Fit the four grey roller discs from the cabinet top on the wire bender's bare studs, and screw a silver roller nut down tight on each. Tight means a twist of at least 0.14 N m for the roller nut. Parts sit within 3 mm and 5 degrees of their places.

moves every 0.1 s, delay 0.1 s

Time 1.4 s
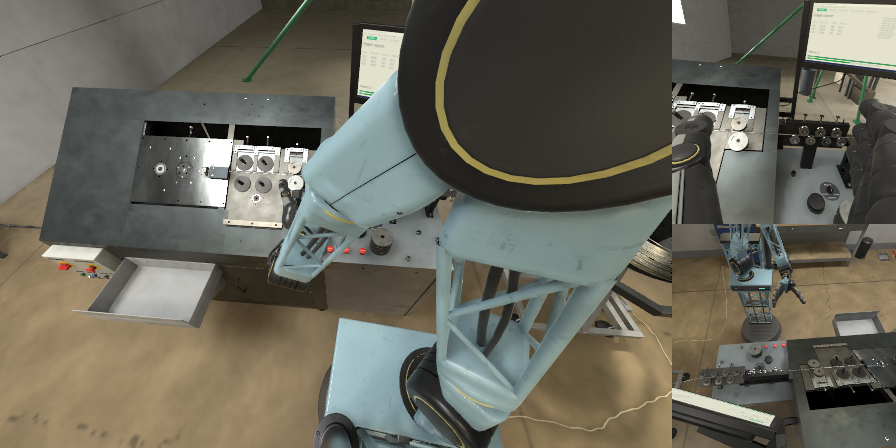C553 R482613372509507599600497492152t500408676i530590678m500590678r470590678e526505282

hold
R500498500
R500493500e500493500
R500485500e499485501
R500479500e500479500
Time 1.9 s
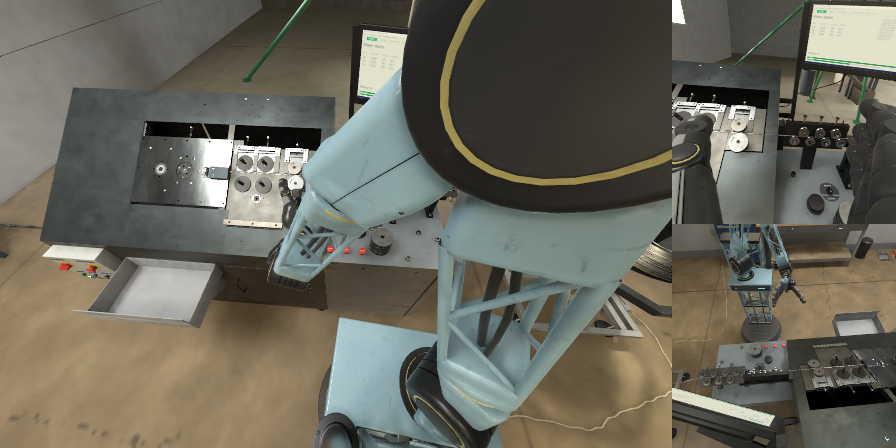C553 R482612372509507599600497492152t500408676i530590678m500590678r470590678e526506282

R501475500e503477496
R501474500e505477495
R500477499e503479498
R500481500e499481501
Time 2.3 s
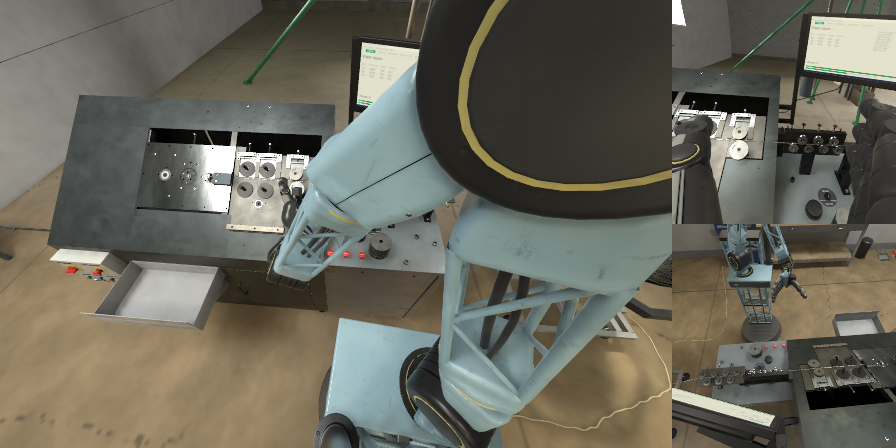C553 R482611373509508599600497492152t500408676i530590678m500590678r470590678e527505281

R500482500e498481502
R500481500e499480501
R501479500e500480500
R501479500e500479500
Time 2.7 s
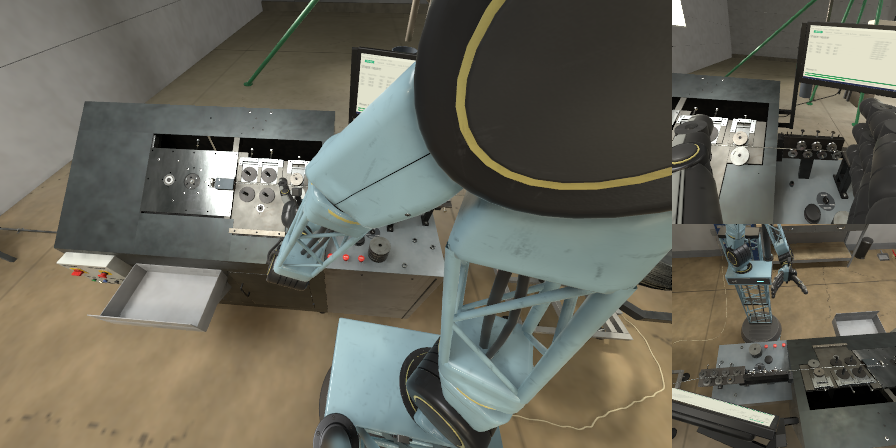C553 R482611372509508599600497492152t500408676i530590678m500590678r470590678e527505281

R500479500e500479500
R500480500e499480501
R500482500e497481503
R500488500e494484506
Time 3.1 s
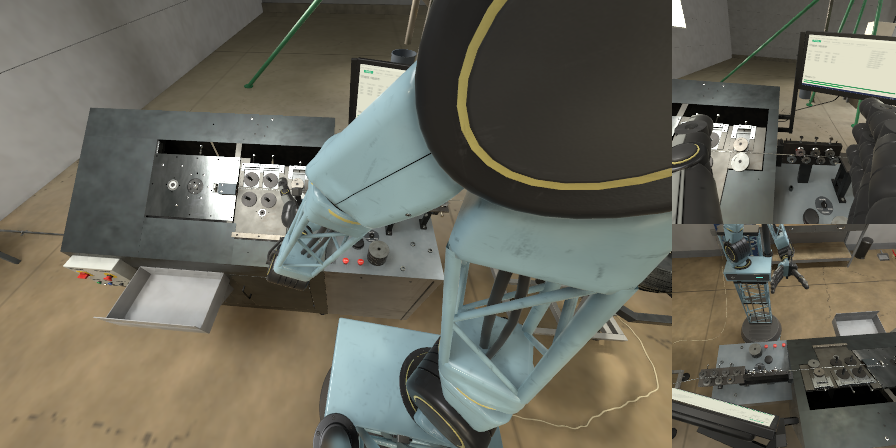C553 R482611372509507599600497492152t500408676i530590678m500590678r470590678e528505281

R500495500e496492504
Re499498501
hold
hold
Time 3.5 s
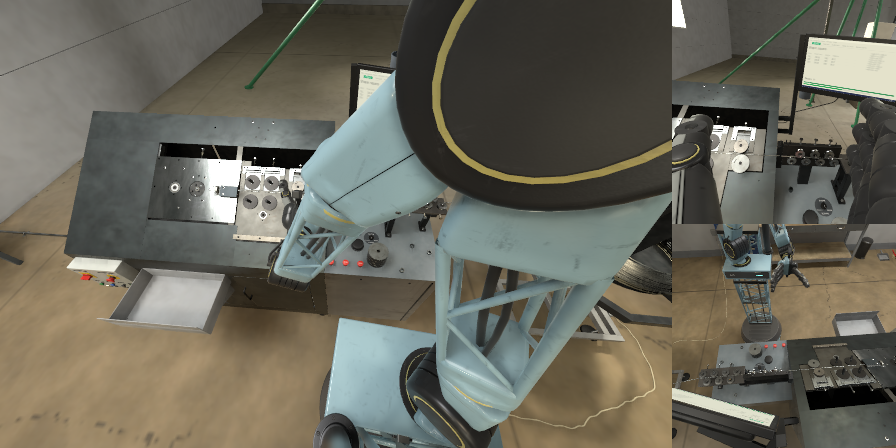C553 R482613372509508599600497492152t500408676i530590678m500590678r470590678e526505282

B500500503
B500500511
B500500525
R499499499 B500500538
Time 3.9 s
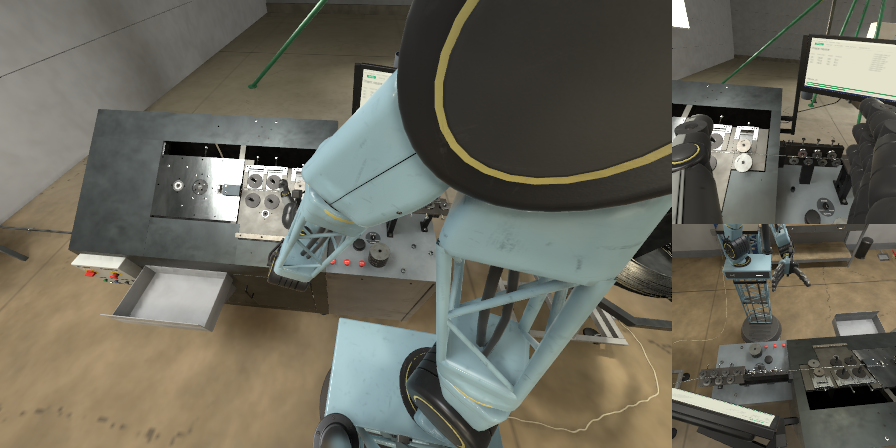C553 R482613372509508599600497492152t500408676i530590678m500590678r470590678e526505282

B500500550
R499499499 B500500559
B500500565
R500500499 B500500568
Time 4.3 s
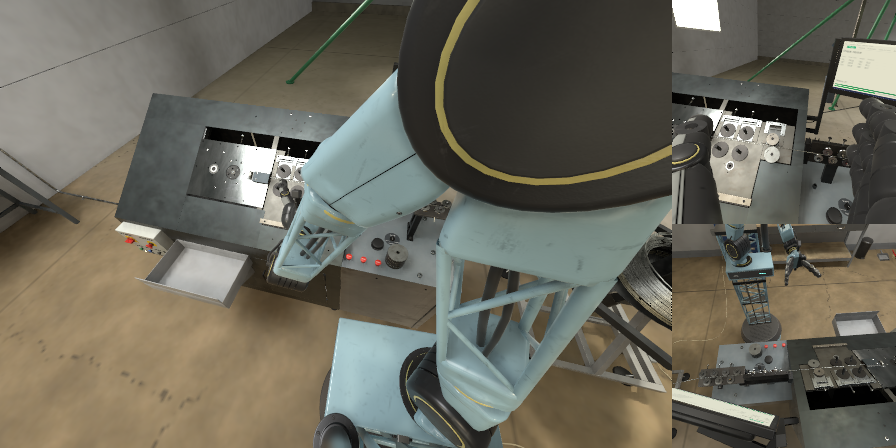C553 R482613372509508599600497492152t500408676i530590678m500590678r470590678e527505283

B500500569
B500500566
B500500560
B500500552
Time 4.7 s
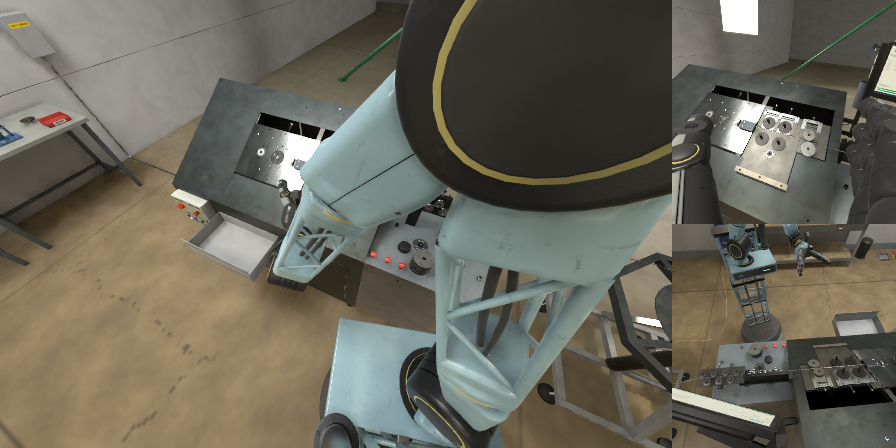C553 R482613372509507599600497491152t500408676i530590678m500590678r470590678e527505283

B500500542
B500500529
R502499501 B500500515
B505500506
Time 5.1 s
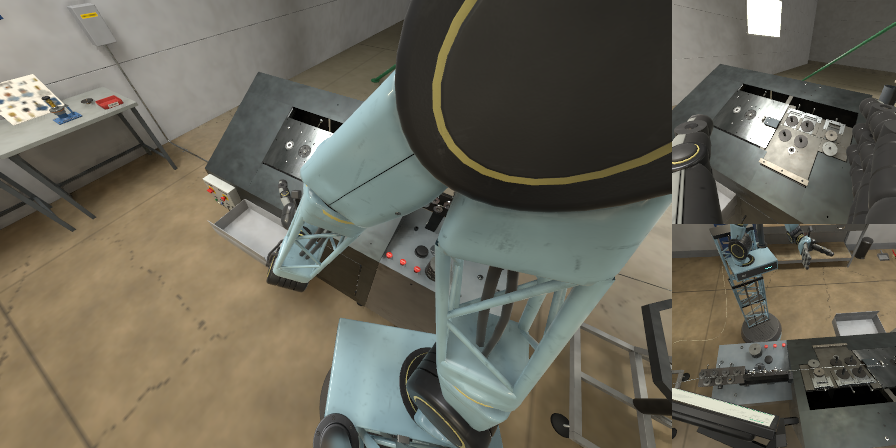C553 R482613372509507599600497491152t500408676i530590678m500590678r470590678e526505282

R502500501 B517500506
B532500511
B544501515
B551501518
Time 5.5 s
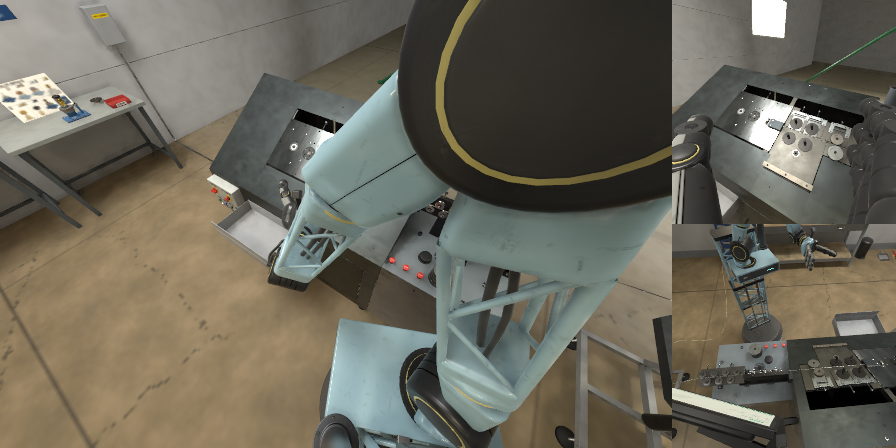C553 R482613372509507599600497492152t500408676i530590678m500590678r470590678e526505280

B552501518
B546501516
B534500512
B518500506
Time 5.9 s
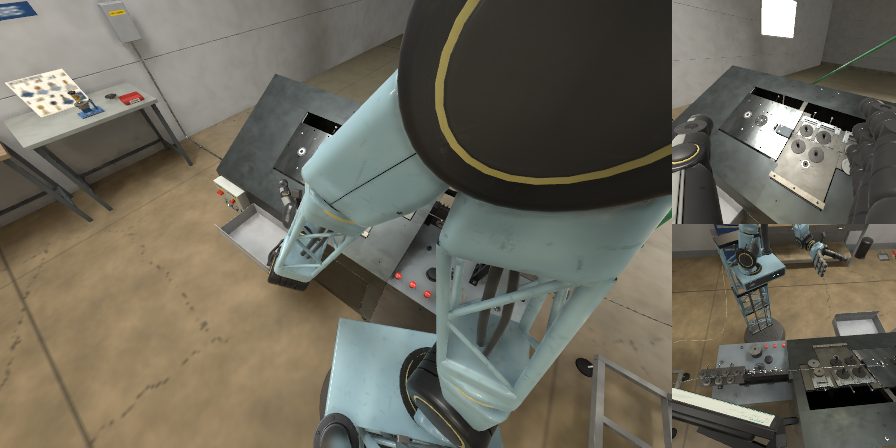C553 R482613372509508599600497492152t500408676i530590678m500590678r470590678e526505279

hold
hold
hold
hold
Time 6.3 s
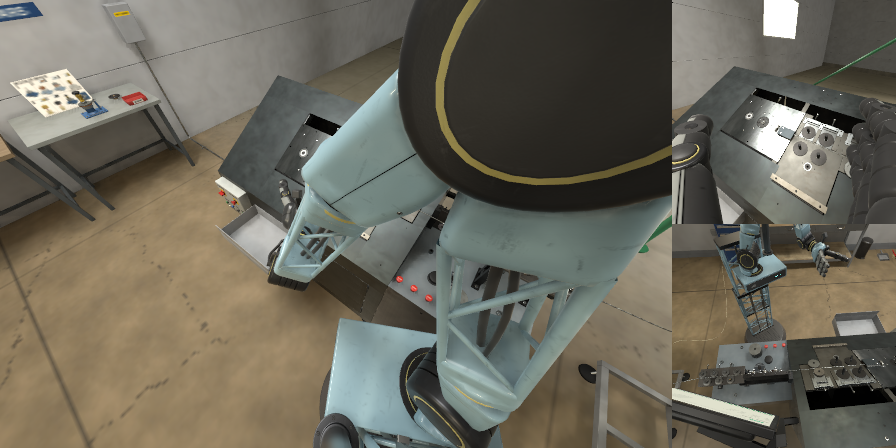C553 R482612373509507599600497492152t500408676i530590678m500590678r470590678e526505283

R499488494499500502500t500502500i500498500m500498500r500498500
R499477485498501505500t500505500i500495500m500495500r500495500
R505478483496503510500t500508500i500492500m500492500r500492500
R511488488494504514500t500510500i500490500m500490500r500490500
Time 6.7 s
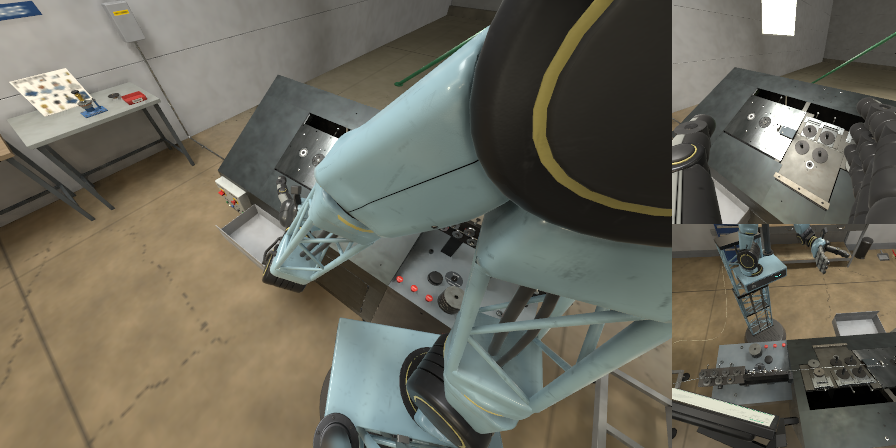C553 R482607369509510599600502490151t500411676i530586679m500586679r470586679e531503277

R514497495492504515500t500510499i500490499m500490499r500490499
R515502497491505516500t500509499i500490499m500490499r500490499
R517505497491506516500t500507500i500496500m500496500r500496500
R518507498491507515500t500506500i500496500m500496500r500496500
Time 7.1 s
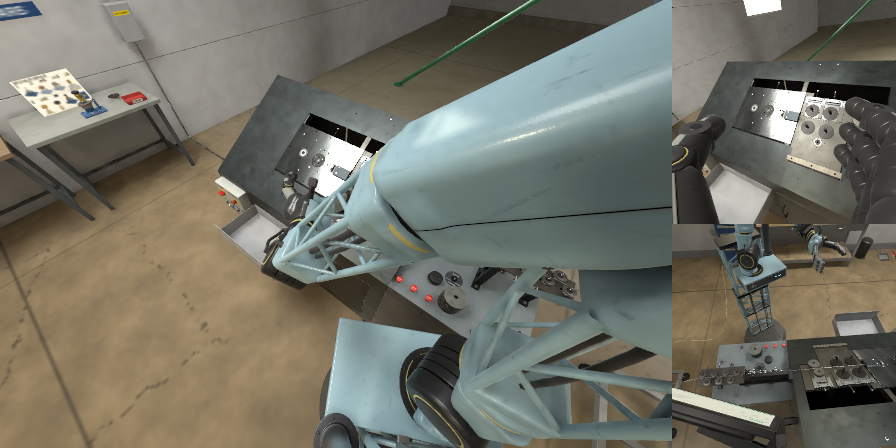C553 R488606366512524596595524482126t500423676i530573678m500573678r470573678e542499265

R518509499491508515500t500499500
R518509499492508515500t500503502i500493501m500493501r500493501
R519509499492509515500t500499499i500498500m500498500r500498500
R520510500492509515500t500503499i500499500m500499500r500499500
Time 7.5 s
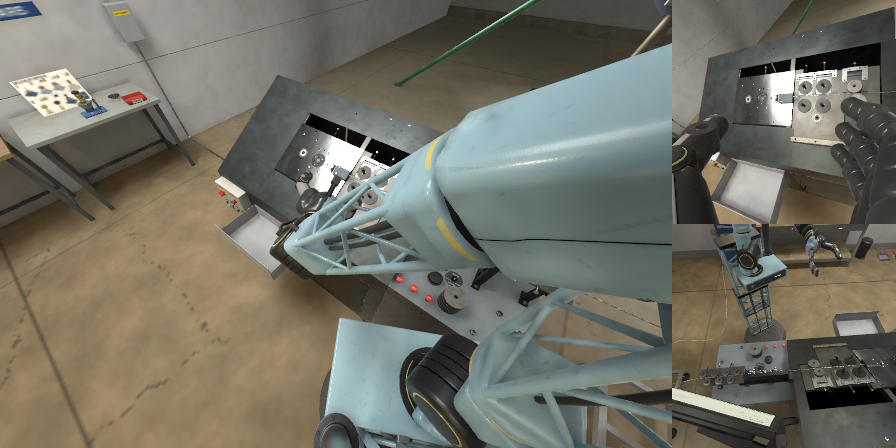C553 R496610365516539591585542467120t500426677i530568678m500568678r470568678e549498258

R519511500492509515500t500504500i500499500m500499500r500499500
R521512500492510514500t500512501i500494500m500494500r500494500
R521512500492511513500t500502500i500501500m500501500r500501500
R521512500493512513500t500499499i500502500m500502500r500502500
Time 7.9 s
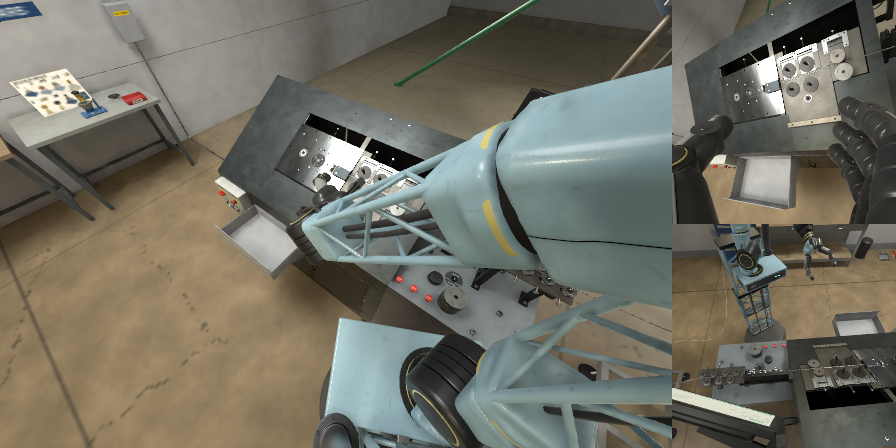C553 R505616365519553583568554450110t500432677i530565678m500565678r470565678e554498253

R522513500493512513500
R523513499493512513500
R524513499494513513500
R523514500494513512500
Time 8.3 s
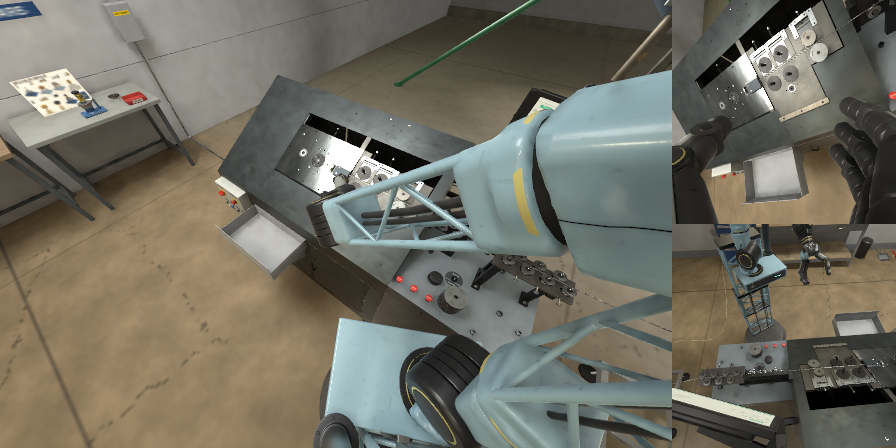C553 R515622365521565573546559434116t500429676i530568678m500568678r470568678e556498251

R523515500494514511500
R524515500494514511500
R525515499494514511500
R526516499495515511500
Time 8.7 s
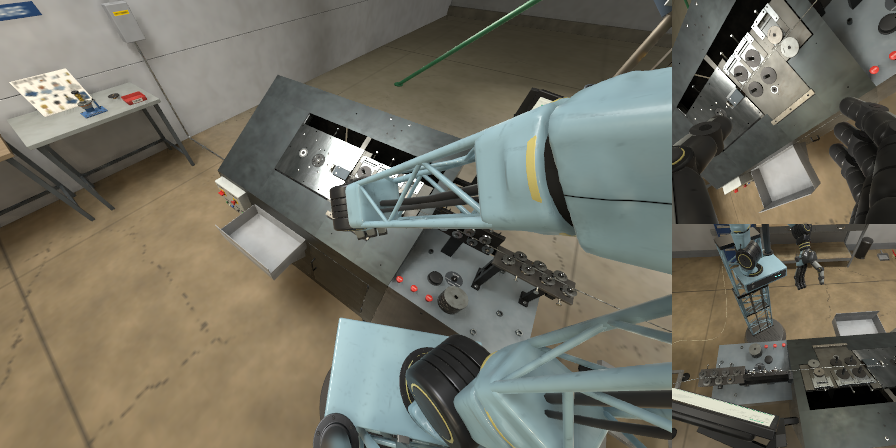C553 R525628365523575562520559422116t500429676i530568678m500568678r470568678e557498251

R525516499495515511500
R524516499495515510500
R525516499496515510500
R526517499496516510500
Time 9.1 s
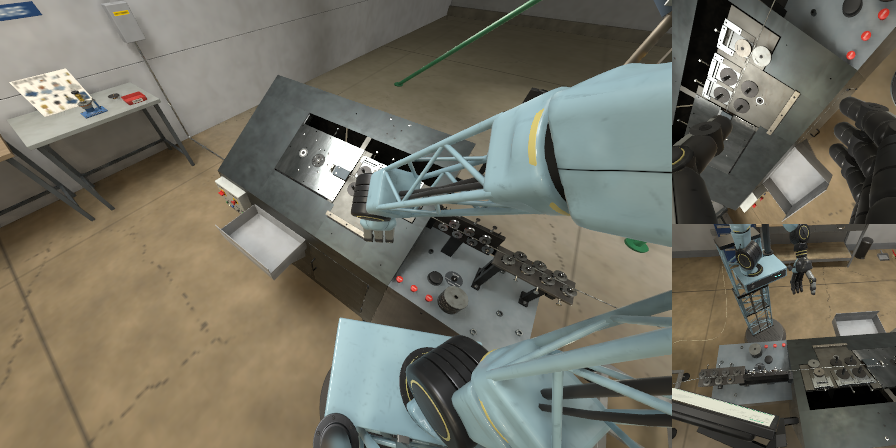C553 R536636364524583551492554416116t500429676i530568678m500568678r470568678e557498254

R526518499496516509500
R526518498496516509500
R526518498497516509500
R526518497497516508500
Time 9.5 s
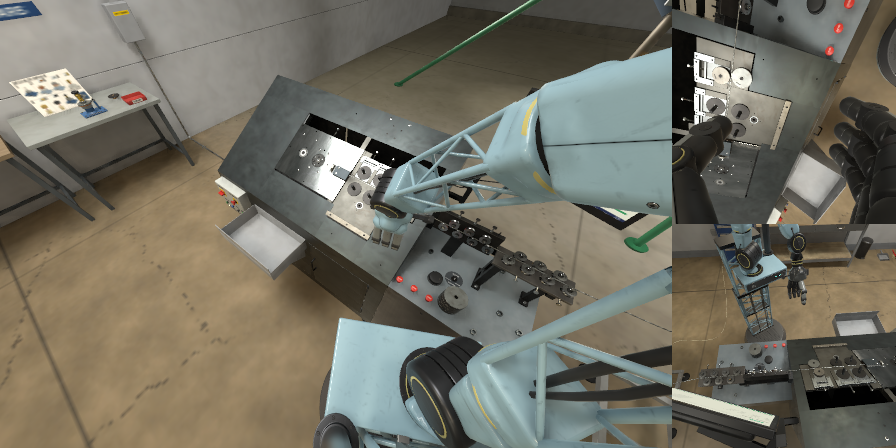C553 R547644364522589541464546419116t500429676i530568678m500568678r470568678e556498259

R527519497497517508500
R525518497497516507500
R515511498498510504500
hold
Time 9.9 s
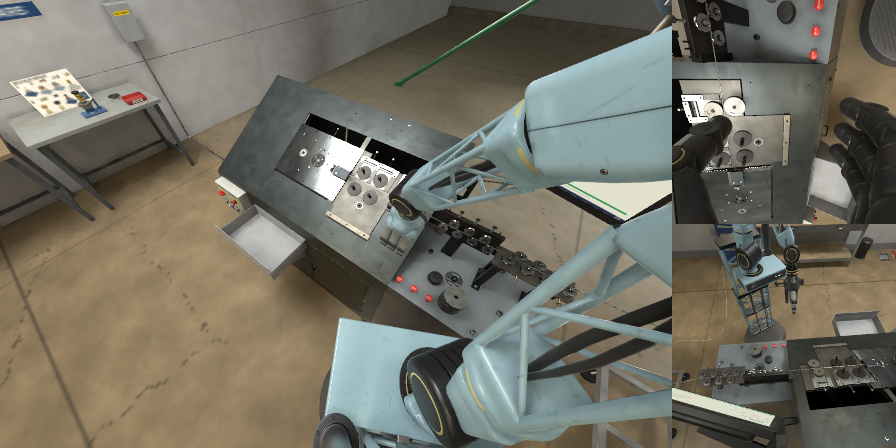C553 R558652363521593531441537428116t500429676i530568678m500568678r470568678e554499266

hold
hold
R511508499500507503500
R522517497499515506500
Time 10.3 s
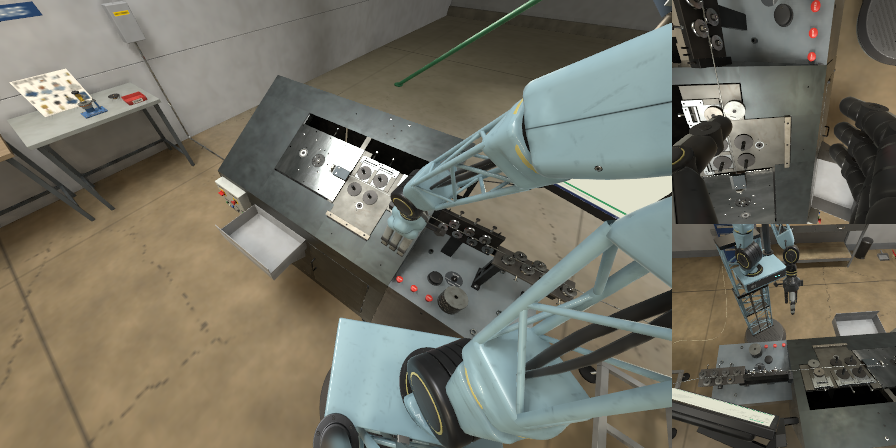C553 R559652363521593531439537430116t500429676i530568678m500568678r470568678e554499267

R527521496498517507500
R527521495498517507500
R526520494499518507500
R526520493499518506500
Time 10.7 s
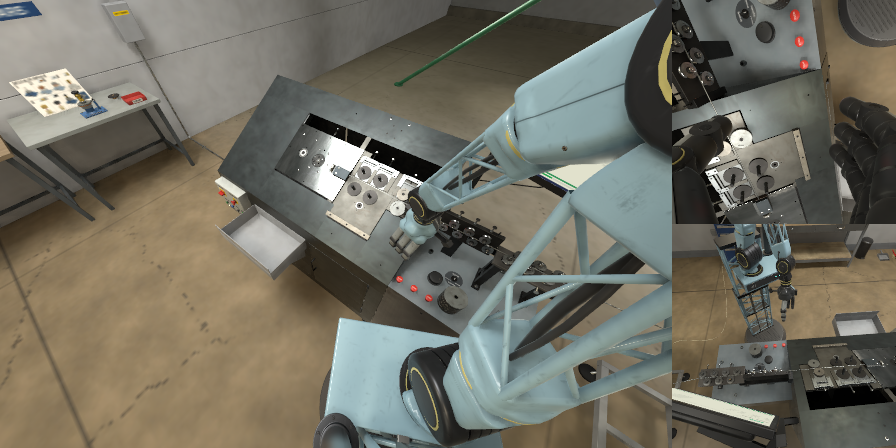C553 R570661361518596523419528448116t500429676i530568678m500568678r470568678e554500277

R526521493499518505500
R525521493500518505500
R525521492500518505500
R525521492500518505500
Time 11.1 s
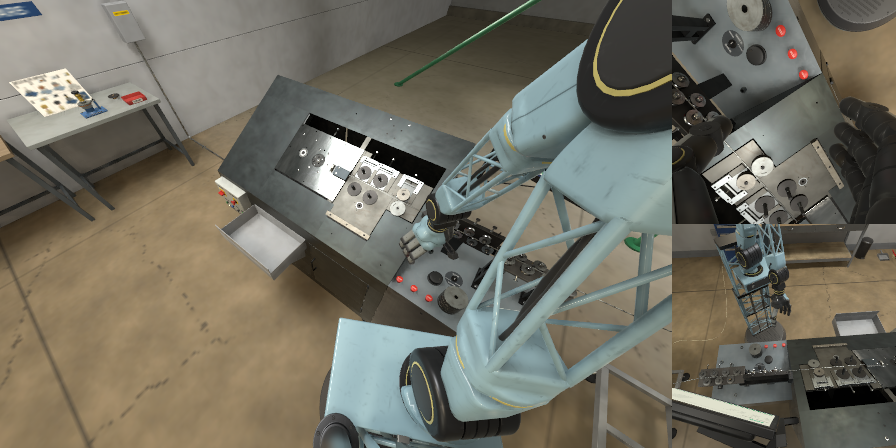C553 R581670358515597518406520472116t500429676i530568678m500568678r470568678e556502287

R524522492500518505500
R524522491501518505500
R523522490501518504500
R523522489501518504500
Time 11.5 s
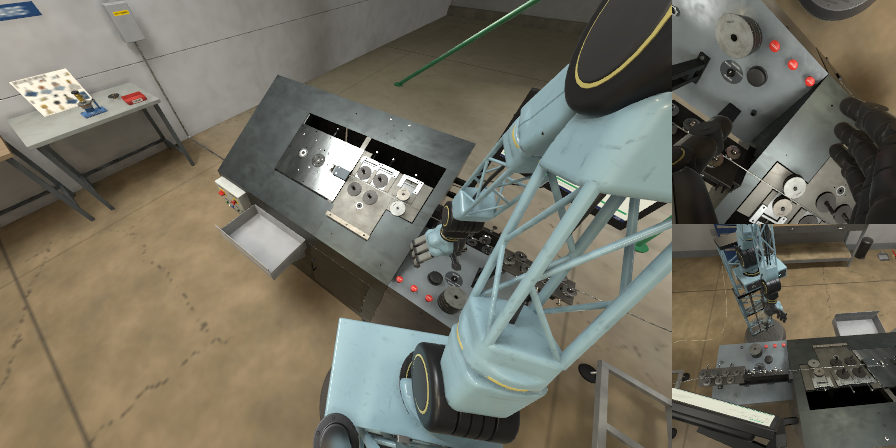C553 R592680354512598514401512499116t500429676i530568678m500568678r470568678e563506298

R523522490501518504500
R524522491501518504500
R523522491501518504500
R522522491501518504500
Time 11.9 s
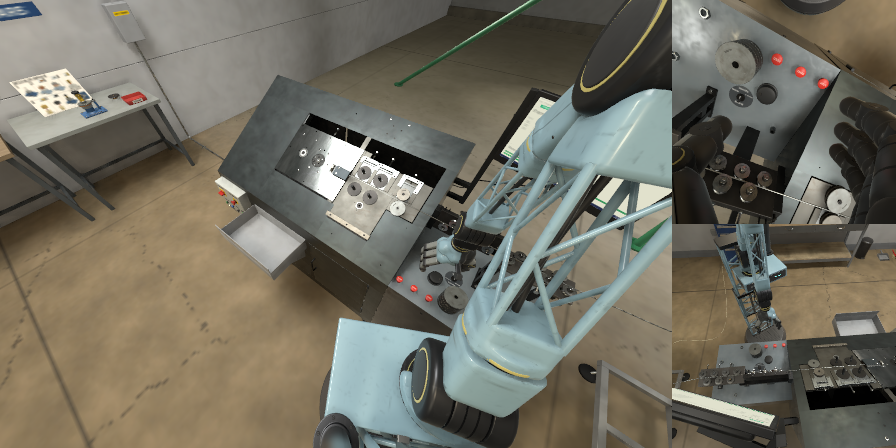C553 R602690350510599513404506527116t500429676i530568678m500568678r470568678e575511308

R522521491500518504500
R523521491499519504500
R522522492499519504500
R522523492499518504500
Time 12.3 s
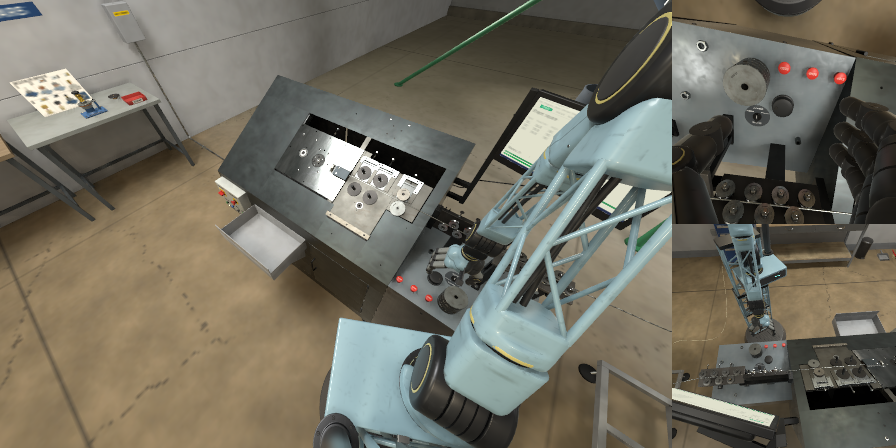C553 R612700346507599509415501553116t500429676i530568678m500568678r470568678e589518314

R522522493499518503500
R522522493498518503500
R522522494498518503500
R522522494498518503500
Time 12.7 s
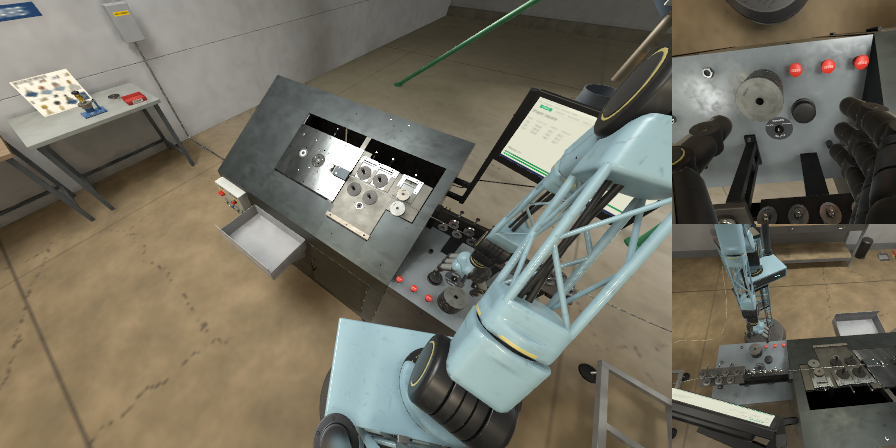C553 R621710343503600505433498574116t500429676i530568678m500568678r470568678e602526319

R522522494498518502500
R520522494497517502500
R515521495497515502500
R512521496498513501500
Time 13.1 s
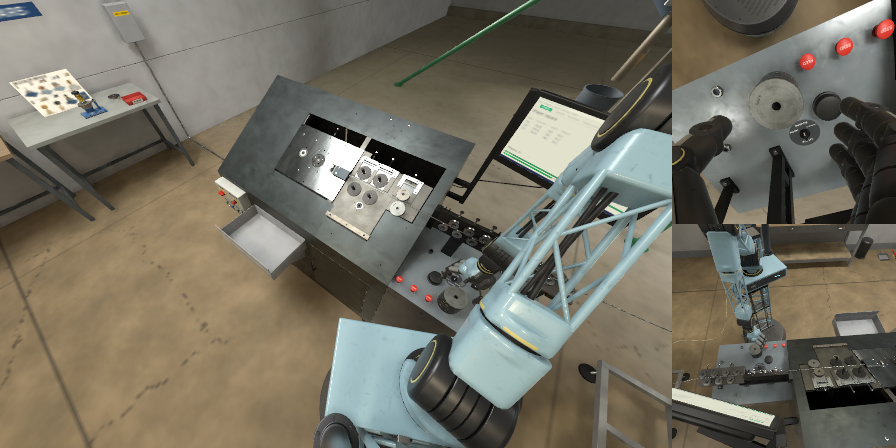C553 R630720341500600501455500589116t500429676i530568678m500568678r470568678e613536324

R509522497500510500500
R504521498500507500500
R501513499500504500500
hold
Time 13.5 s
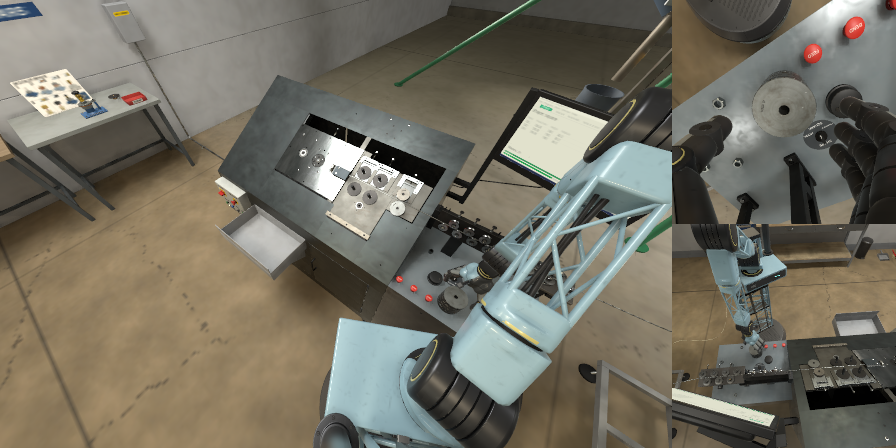C553 R633729340499600499468500595116t500429676i530568678m500568678r470568678e619544328

hold
hold
R503513502
R505525503
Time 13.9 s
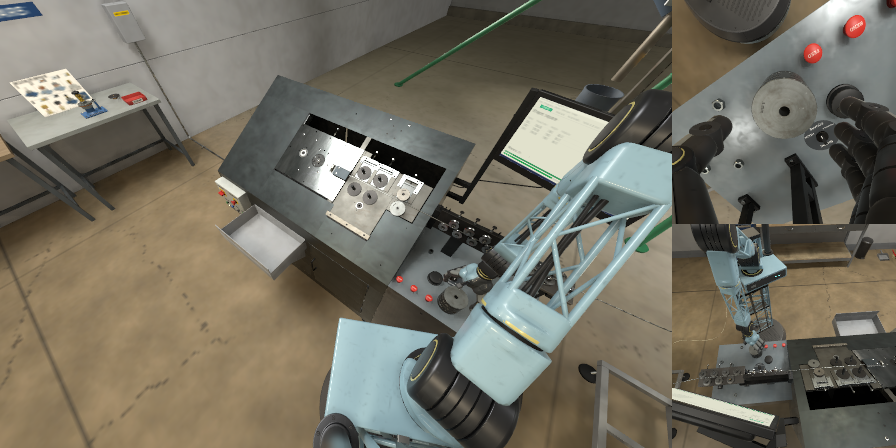C553 R633729340500600500469500595116t500429676i530568678m500568678r470568678e620545328

R504531502
R502531501
R500528500
R500522500
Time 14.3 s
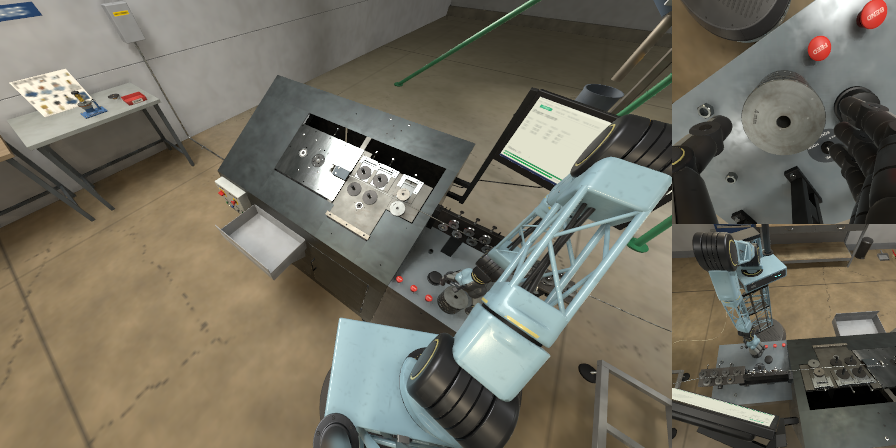C553 R635743341499600499469500595116t500429676i530568678m500568678r470568678e628557333

R500512499
hold
hold
hold
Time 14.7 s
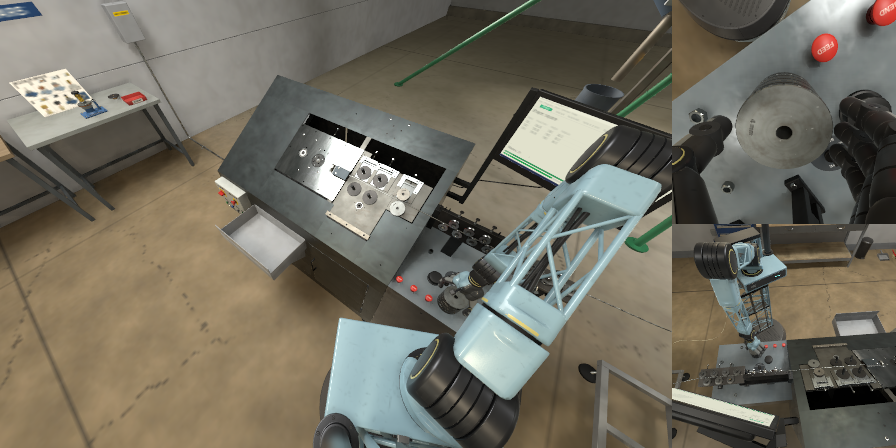C553 R635747341500600500469500595116t500429676i530568678m500568678r470568678e631562334

Rt500503500i500499500m500499500r500499500
Rt500506500i500496500m500496500r500496500
Rt500509500i500492500m500492500r500492500
Rt500511500i500490500m500490500r500490500
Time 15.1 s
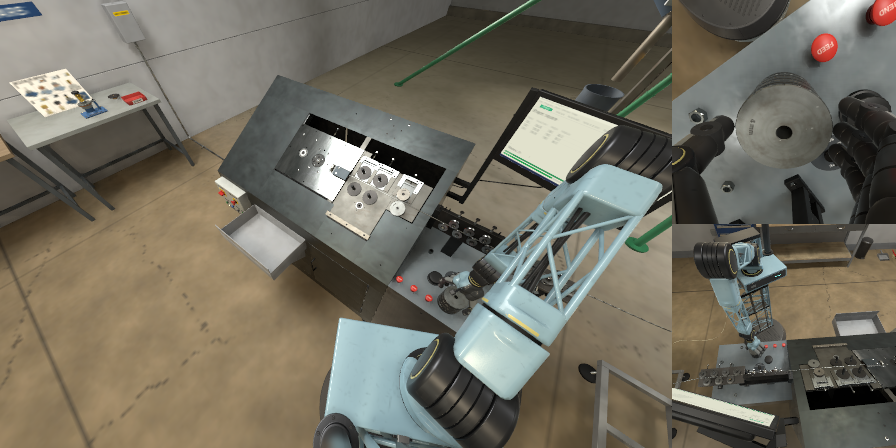C553 R635747341500600500469500595110t500433676i530566678m500566678r470566678e631562334

Ri500489500m500489500r500489500
Rt500494500i500489500m500501500r500489500
Rt500494500i500489500m500501500r500489500
Ri500489500r500488500
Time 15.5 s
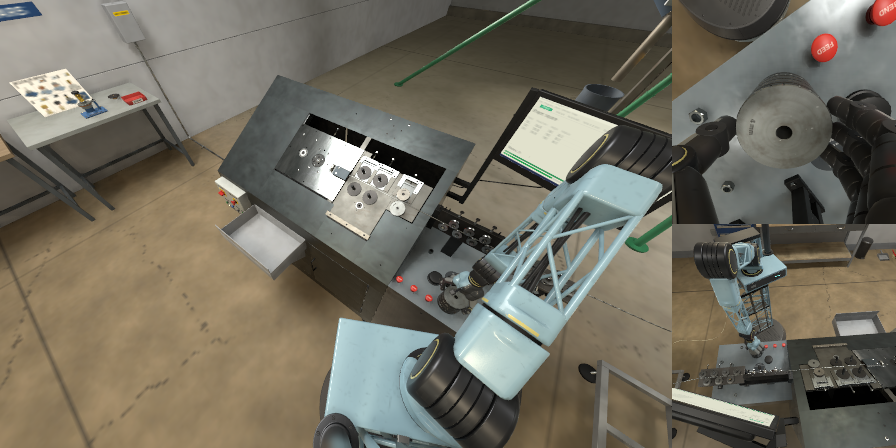C553 R635747341500600500469500595103t500435676i530553678m500561678r470553678e631562334

Rt500506500i500499500m500498500r500499500
Rt500516500i500496499m500493500r500496499
Rt500524500i500492499m500489500r500492499
Rt500523499i500488499m500489500r500488499
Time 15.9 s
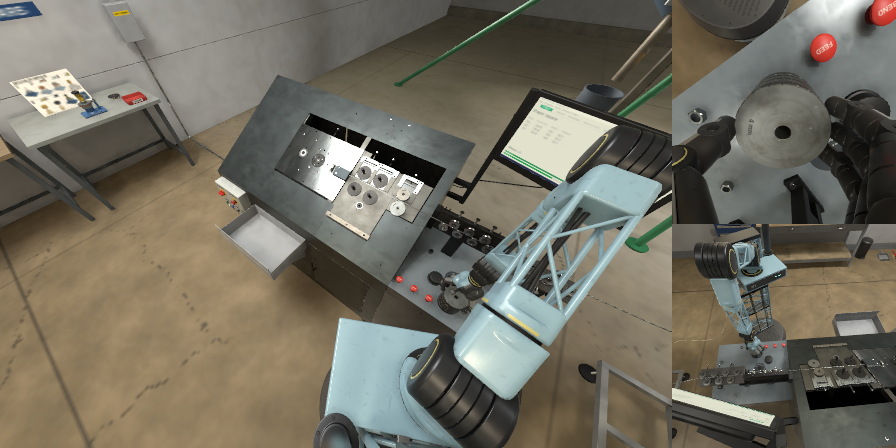C553 R635747341500600500469500595099t500437676i530552678m500560678r470552678e631562334

R500500500t500524499i500484499m500485500r500484499
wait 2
R499486501501500499500
R497472504502500499500
R491461514506500498500t500525498i500487498r500487498
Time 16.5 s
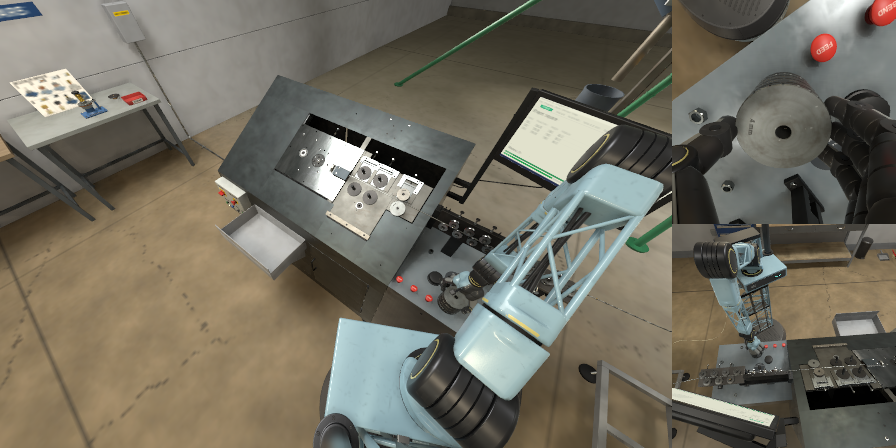C553 R634746340500600500469500595098t500438676i530551678m500559678r470551678e630561333

R483455523509500497500e491464473
R478458531512500496500e497470470
R474461538516500495500e503477469
R472465540517500495500e506486474
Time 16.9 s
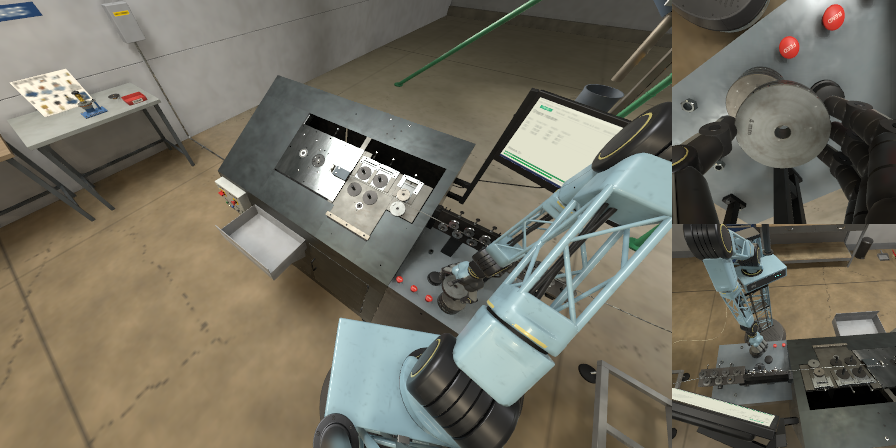C553 R629731350504599512469490594098t500438676i530550678m500559679r470550678e627548324

R472470539517499496500e508494479
R473471540517499496500e506498485
R473471540516500496500e504501492
R472471540515500496500e499501499
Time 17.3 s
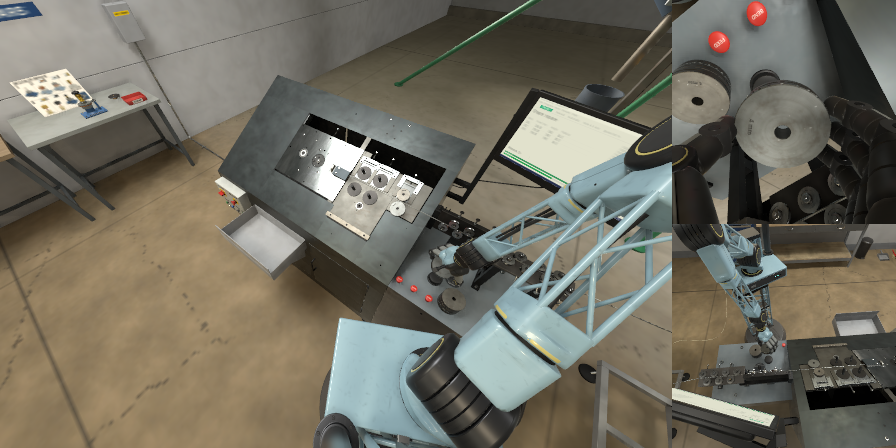C553 R617719368511593536467470589098t500437676i530550678m500558679r470550678e629543317

R472473540514499497500e494502505
R471474541513499497500e488502511
R471474541512499497500e484501514
R471475542510499497500e480500516
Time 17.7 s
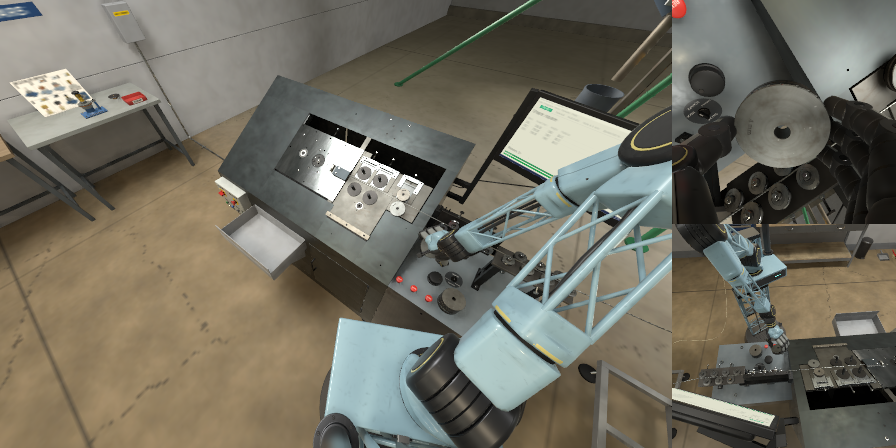C553 R605708386516583553465454582098t500437676i530550678m500558679r470550678e626543320

R471475542509500498500i500489499m500488499r500489499e477498516
R471475542508500498500e474497516
R471476541506499498500
R471477542505499498500
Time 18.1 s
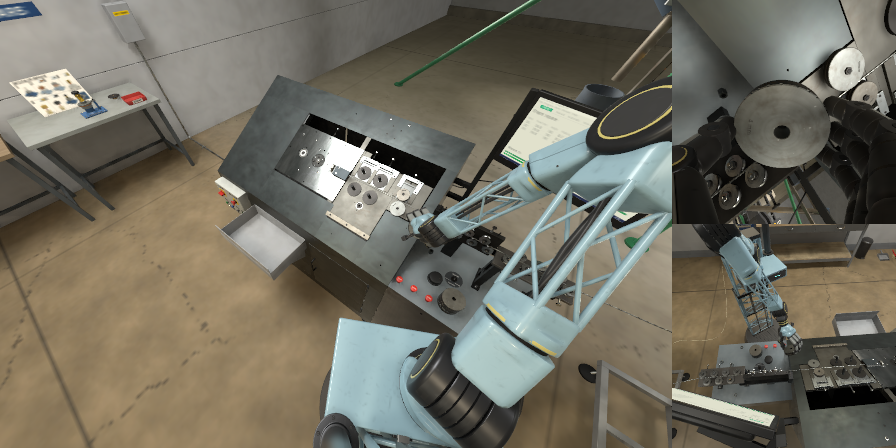C553 R592699404519575563463446575098t500437676i530550678m500558678r470549678e616542327

R471477542504500499500
R470478542e471498513
R470478542502500499500e472498513
R470478542e469498513
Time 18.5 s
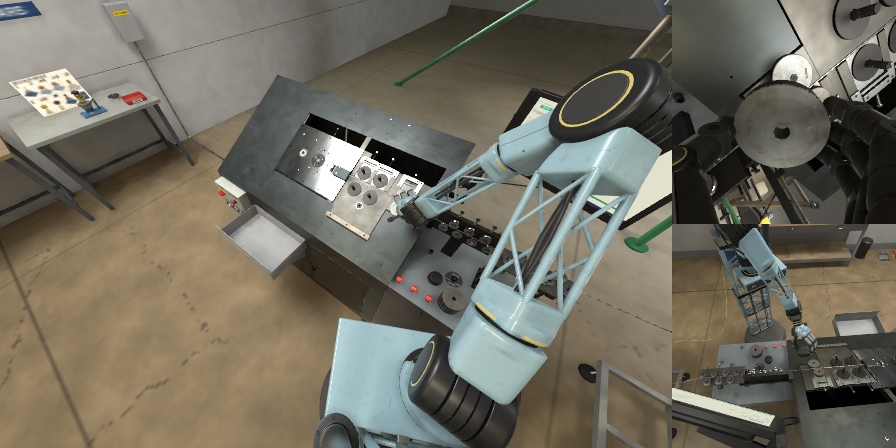C553 R579690423520572567462443573098t500437676i530550678m500558678r470549678e603539334

R470478543e467497512
R470479543500500500500
R470480543500500499500
R470481543500500498500
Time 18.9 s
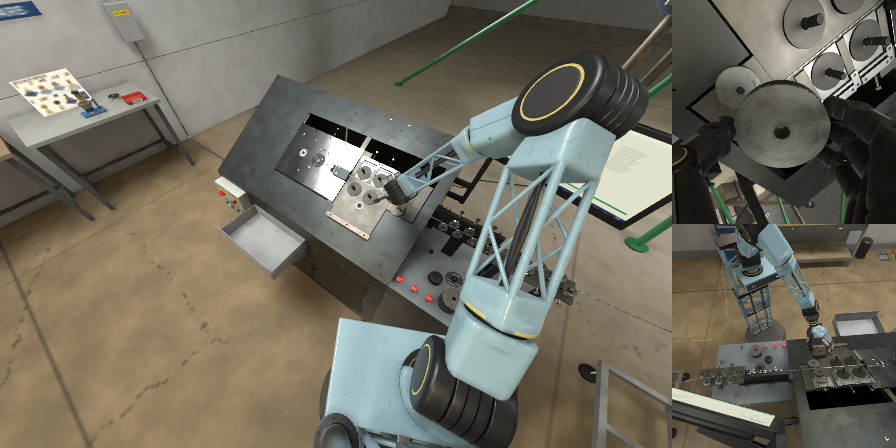C553 R566683442521571567462443573098t500437676i530550678m500558678r470549678e590539340

R470483544499501497500e469510518
R473489545498502495500e469517523
R476496543498503493500
R483503534497504491500
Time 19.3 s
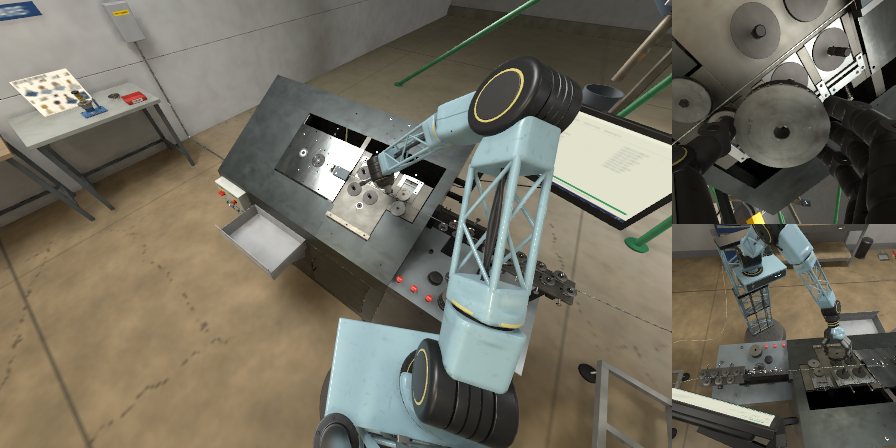C553 R553678462525572565461447575098t500437676i530550678m500558678r470549678e575543349

R490509523497504490500
R497511513497504490500
R499509508498503492500
R500503503499502495500
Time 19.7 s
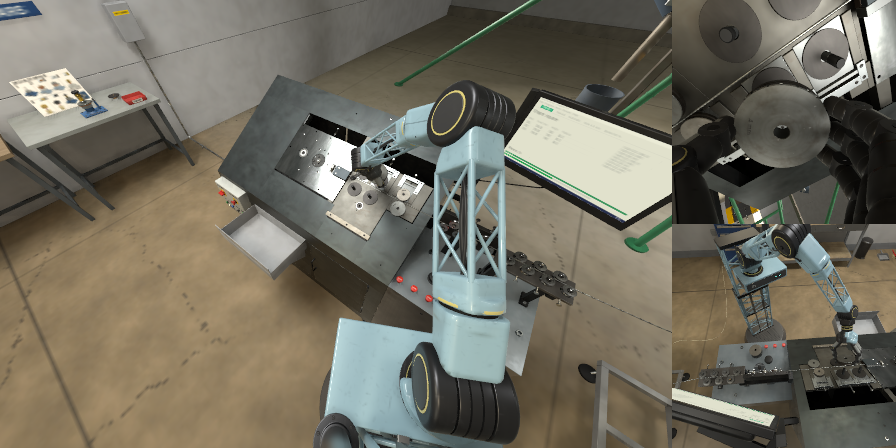C553 R548683474539571558459457580098t500437676i530550678m500558678r470549678e564555359

hold
hold
hold
hold
